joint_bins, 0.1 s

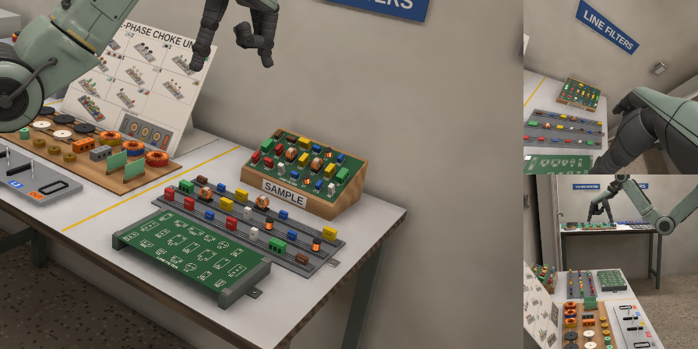R joints 2 36 106 1 -105 -1, 715 5 374, 0 0 -100, 100 0 0, 80, tips 20 -13 147, 20 121 150, 8 52 90, -13 48 80. Torso joints 747. Base. Camera 241 -778 628, 52 73 -45, 84 -53 12

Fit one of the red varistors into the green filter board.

128 128 127 128 129 128 179 128 128 128 128 128 128 128 128 128 128 128 128 128 131 128 127
